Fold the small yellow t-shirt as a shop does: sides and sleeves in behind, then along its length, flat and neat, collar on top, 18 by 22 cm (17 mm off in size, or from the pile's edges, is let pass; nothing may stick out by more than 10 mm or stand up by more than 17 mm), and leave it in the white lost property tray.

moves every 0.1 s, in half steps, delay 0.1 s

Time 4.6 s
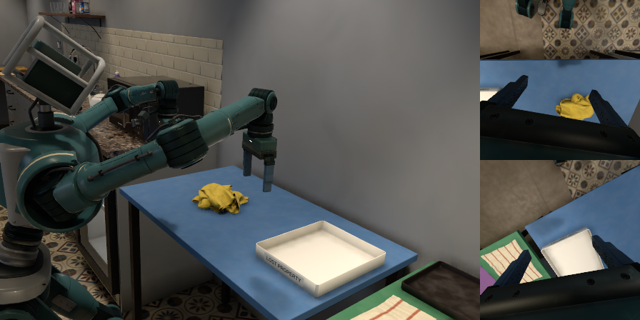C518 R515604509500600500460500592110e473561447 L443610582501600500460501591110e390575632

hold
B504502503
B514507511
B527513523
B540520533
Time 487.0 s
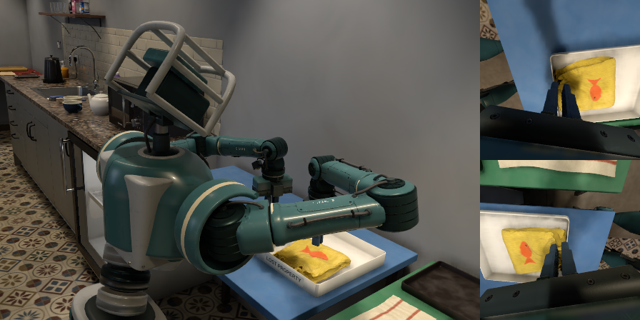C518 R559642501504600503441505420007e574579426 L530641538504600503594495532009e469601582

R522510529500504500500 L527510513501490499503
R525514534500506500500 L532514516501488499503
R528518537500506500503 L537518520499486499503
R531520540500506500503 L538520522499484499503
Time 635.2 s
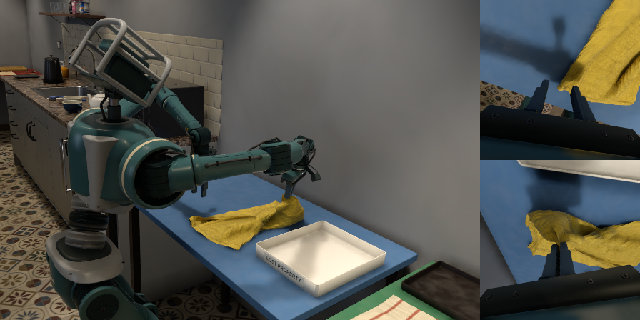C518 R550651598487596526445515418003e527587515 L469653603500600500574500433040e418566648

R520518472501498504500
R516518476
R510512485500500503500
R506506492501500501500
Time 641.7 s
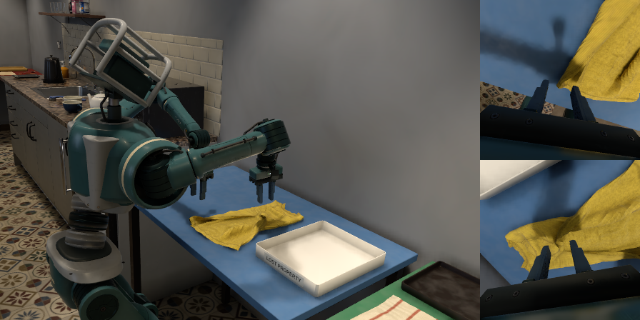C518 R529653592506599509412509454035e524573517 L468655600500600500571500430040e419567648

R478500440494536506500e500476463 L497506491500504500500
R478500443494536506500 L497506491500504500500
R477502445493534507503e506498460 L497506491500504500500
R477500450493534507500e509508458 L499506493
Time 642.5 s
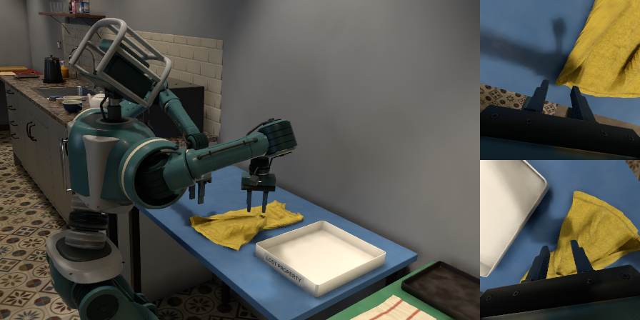C518 R520654570499600500400499503038e525570500 L467657597500600501567500426040e422568646

R479514467500532503500e505510468 L497504494500504500500
R479516470501530504500 L497504494500504500500
R479516473500528503500e506518472 L497506494500504500500
R482516476500526503500e506522475 L499506496500504500500
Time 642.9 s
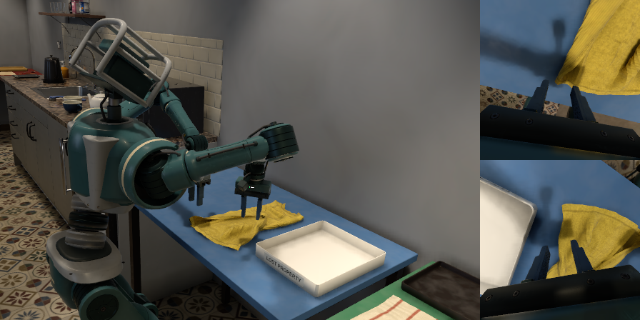C518 R515656563498600501403497525038e526571494 L466658596500600501565500424040e423568646

R483516480500524503500e506522477 L499504496500504500500
R485516481500522503500e502510484 L499504496
R485514484500520503500 L499504496500502500500
R486512486501516501500 L499504496500502500500
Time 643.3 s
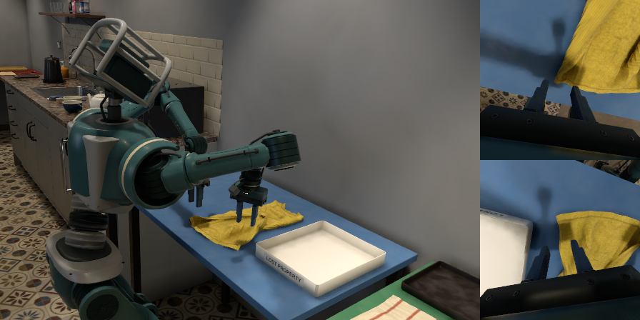C518 R511659558496600502409496542038e527575489 L466659595500600501563500422040e424569646

R489510491501514501500
R490508493500510500500 L499502499499502501500
R494506494499508501500
R497504497 L500502500
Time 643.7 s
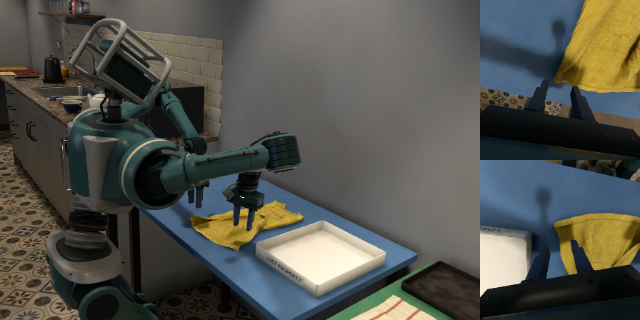C518 R509662556496600503414495551038e527575488 L466660594500600500562500421040e424569645

R499502499500502500500
hold
hold
hold
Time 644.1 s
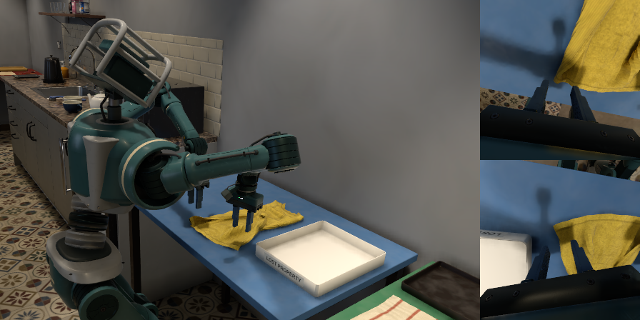C518 R508662556496600503416495553038e527576488 L466660594499600500562500421040e424570646

R501504499 L500504500499502499500
R500506500e504514496 L500508503
R499510499500498500500e504516499 L499510504
R499512499 L500512506499500499497
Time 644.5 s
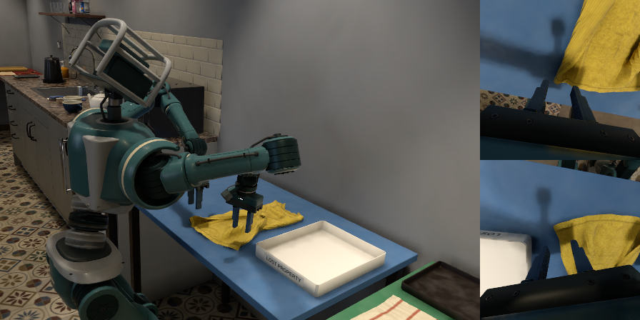C518 R508663556496600503415495553038e527577487 L466661594500600499561499421040e424570646

R499518499500496500500 L500518506497502497500
R496522499500496500500 L498526507497504497500
R497526497500496500500 L497530506497504497500
R497528497500496500500e504520504 L499530504497502497500
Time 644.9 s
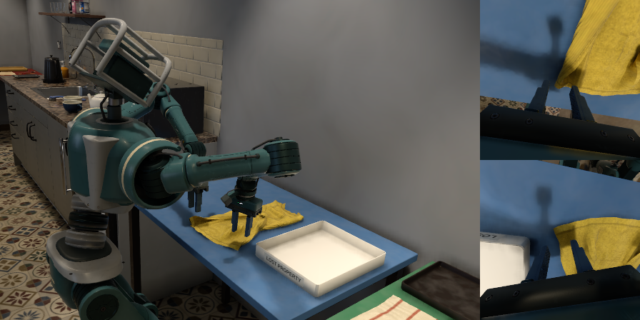C518 R508667555496600503414495551038e528579488 L466665596502600498559497420037e424573647

R499528499500496500500e506528500 L500530503497502497500
R499528499e506530497 L501530501
R499526499 L500528500
R499526499 L499526499
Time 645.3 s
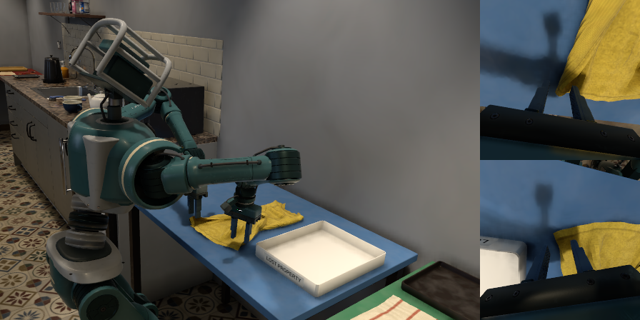C518 R507673555496600502413495549038e529584488 L466672596503600496558495419037e424577648

R499522501 L500520500
R500518500 L501516501
R500514500 L500512500
R499510499 L500510500
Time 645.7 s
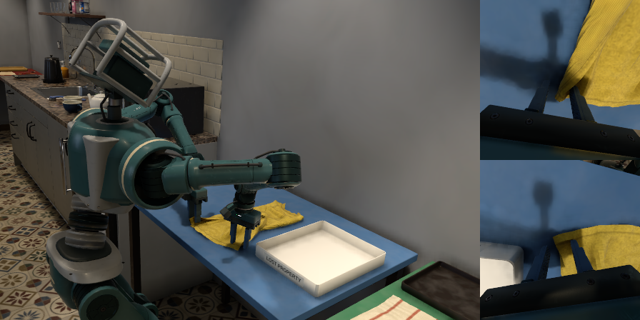C518 R507677555496600502413495549038e529587490 L466676596503600496558495419037e426579648

R500504500 L500506500
hold
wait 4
R500502500 L500502500
R500504500
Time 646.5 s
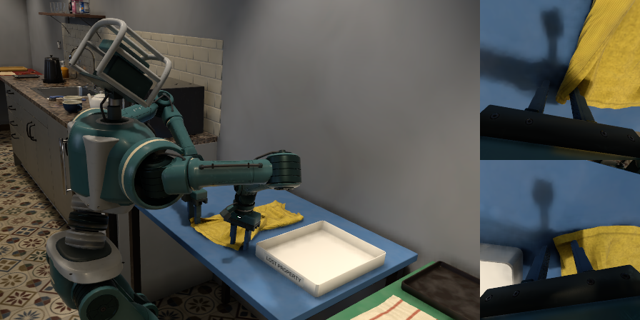C518 R507678555496600502413495549038e530588490 L466677596503600496558495419037e426580648

L500504500
R500504500
R499504501 L500504500
R499504501
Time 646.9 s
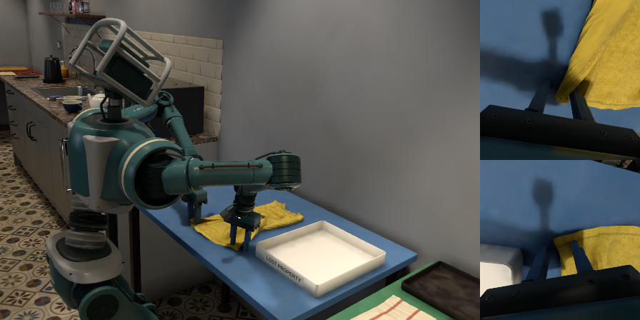C518 R507679555496600502413495549038e530588490 L466677596503600496558495419037e426581648

R500502500
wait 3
L500502500
R500502500
R500504500 L500504500
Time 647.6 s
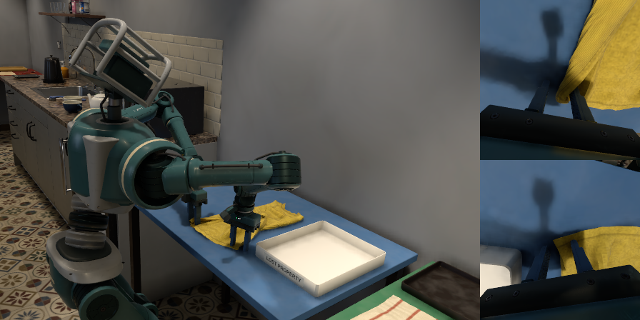C518 R507679555496600502413495549038e530588490 L466678596503600496558495419037e426581648

R500506500
hold
L500504500
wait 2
R499504501501500501492 L500502500499500501493
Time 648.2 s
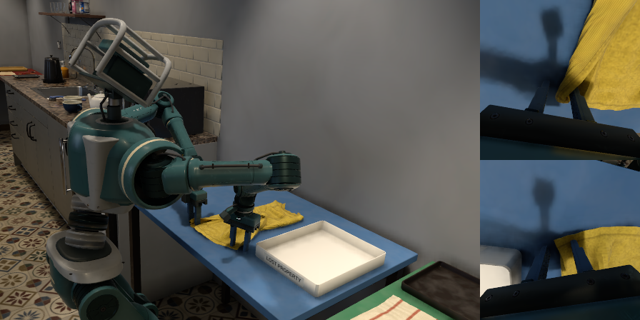C518 R507680555496600502413495549038e530588490 L466678596504600496558495419037e426581648

R496504501501500504500 L501502496
R494504503501500504491 L503504494497500500487
R491504503503500506500 L503502494496500499500
R490502504503500506493 L503502497496500499494
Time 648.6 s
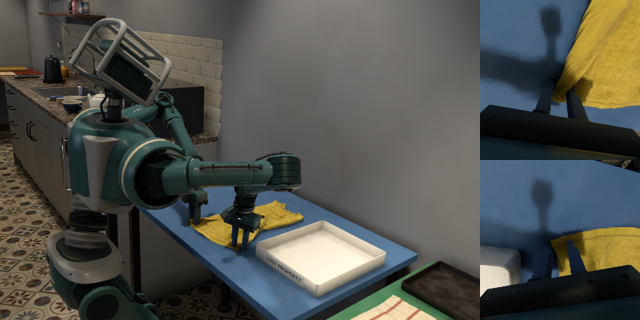C518 R507680555494600503413493549025e530589490 L466678595504600494558493419023e427582648

R490502504503500506500 L504504496497500497500
R493502504503500506493 L504502496497500497494
R493502504 L504502493
R493502504501500501496 L503502494499500499496
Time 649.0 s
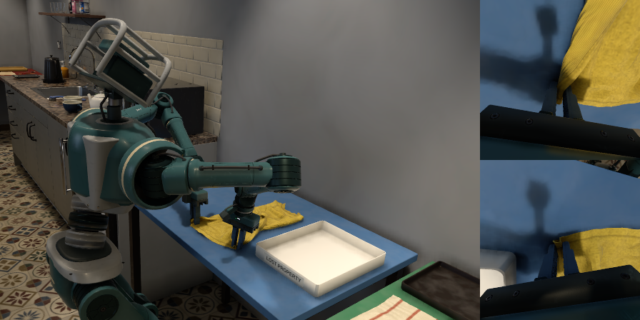C518 R505680556490599505413489549012e530589489 L467678594506600492558490419012e426582649

R493502504 L504502493
R494502503500500500495 L504502496500500500495
R494502503 L504502496
L503504497
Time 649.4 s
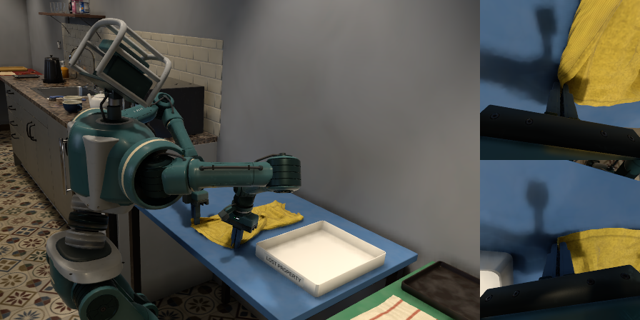C518 R504679556490599505413489549002e530590490 L468678593506599491558490419002e426583648

hold
R499504501
L500502500
hold
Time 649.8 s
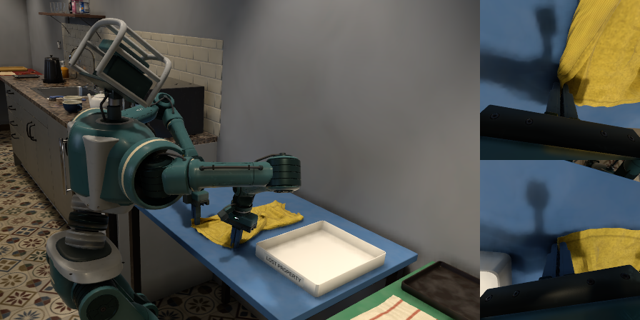C518 R503679557490599505413489549002e530590490 L468678593506599491558490419002e427583648

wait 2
R500502500499500499500 L500502500501500501500
R500500500496500496500 L500500500504500504500
R499496501493502493500 L499496501506502506500
R499494501493504490500 L500494503510502507500
R497490500492504489500 L500490506513502507500
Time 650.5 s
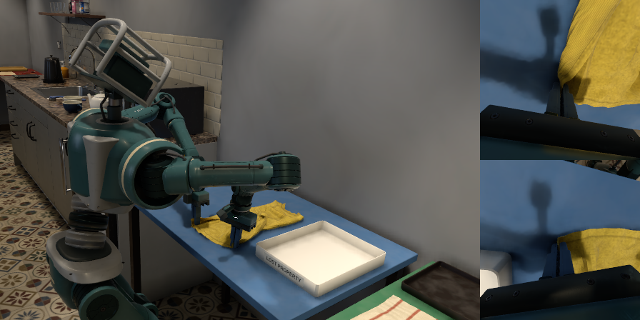C518 R503679557493600503413492549002e530589493 L468677593504600494558493419002e428582647

R497488497490504487500 L500488506514502509500
R499486496489506486500 L500486506513502510500
R499486493490508487500 L500486506511504509500
R497486491497510494500 L498486513506506503500
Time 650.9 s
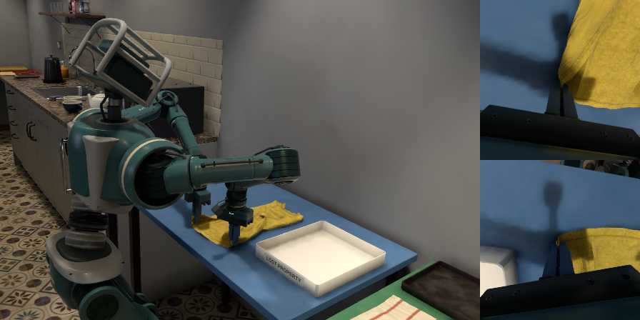C518 R503677556502600497415503552002e529586498 L468675594497600503557503418002e432579643

R496486490504512501500 L494488520497508497500
R496488487507514507500 L490490527493510496500
R496490487507512507500 L488490528493508496500
R497494489504510504500 L490492524494506497500
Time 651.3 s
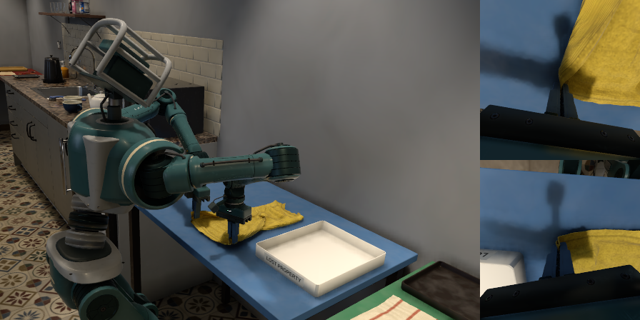C518 R502674554502600497420504559002e529585495 L467673597498600503552503415002e428578646

R499496490504506501500 L493496515496504499500
L497498508
hold
hold
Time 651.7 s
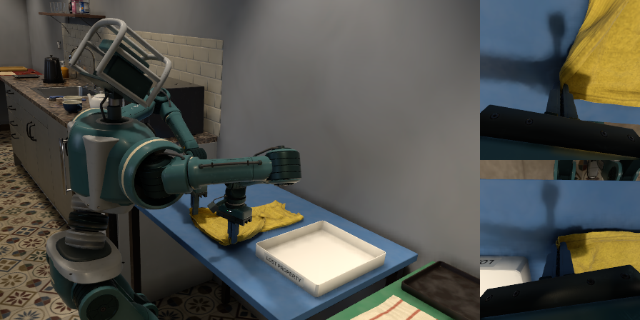C518 R502673552500600500422500563002e529585490 L465671601499600500550500413002e423577649

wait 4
R500498500
R499498501499502499500 L500502500499500499500
R494496503496504499500 L499504501497500497500
R493494504494504497500 L499504501496500496500
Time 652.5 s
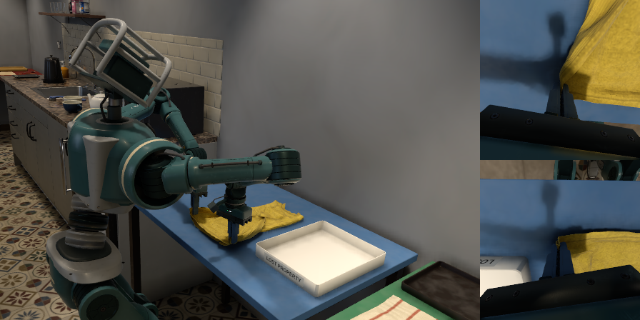C518 R502673552501600500423500563002e529585491 L465671601500600500550500413002e423577650

R491492506494504494500 L497504500492502494500
R490492507493506493500 L499506499490502493500
R487492507490506493500 L497508500490500493500
R486490508489506491500 L499508501489500491500
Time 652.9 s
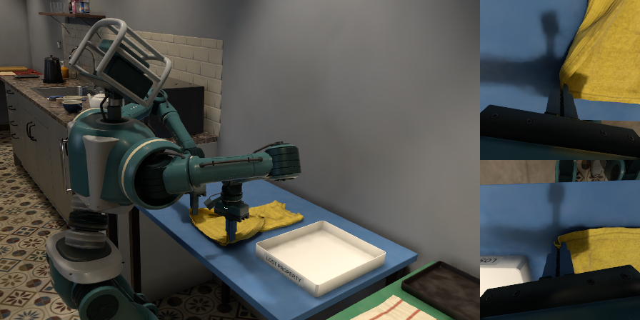C518 R500671554504600496425506566002e529583496 L465672601504600494549493413002e419579652

R484490510489508491500e492482552 L500508500487500490500
R484488510490508490500 L499506499487500490500
R484490510489508489500 L499506499487500490500
R484490510486508489500 L497506500486500489500
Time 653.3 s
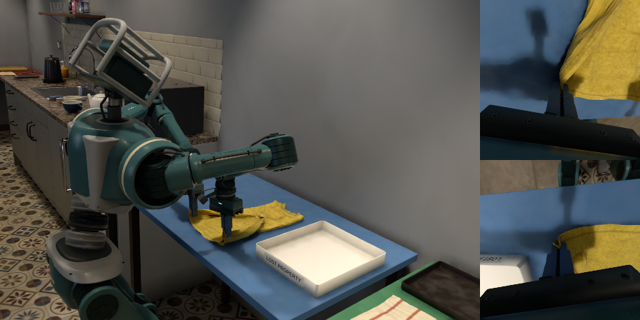C518 R497669556510599488429516569002e528580506 L465674601510599486548483414002e414582655

R486490511486510489500 L499506501486500489500e469512514
R484490513487510487500 L500506500486500489500
R483494511487508487500 L500504497485500490500
R481498512487508487500 L499504499485500490500e462528515
